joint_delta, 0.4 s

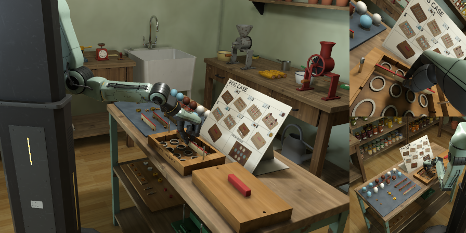R joints 100 11 82 25 -60 -41, 74 -568 56, 1 -7 -100, 41 -91 7, 0, tips 20 48 148, 22 66 150, 8 54 76, -14 52 68. Torso joints 834. Base. Camera -1223 -587 674, 93 6 -37, 8 -100 4

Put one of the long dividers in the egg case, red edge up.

R500500480504519490500t502513496i502487495m500500500r500500500 B500500500
